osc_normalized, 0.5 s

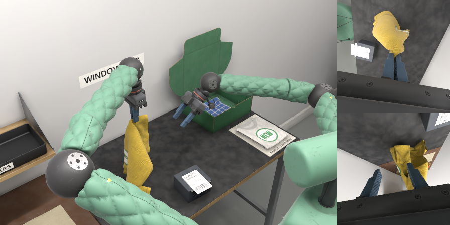R 782 -95 235, 14 70 -70, -98 19 -1, 57. L 771 137 367, -1 0 -100, 100 -4 -1, 3. Base. Camera -199 735 1223, 63 -50 -59, -63 -78 -2

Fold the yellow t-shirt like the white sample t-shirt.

[0.000, 0.000, 0.000, 0.000, 0.000, 0.000, -0.04, 0.150, -0.066, 0.455, 0.001, -0.009, 0.036, 1.00, 0.000, 0.000, 0.000]
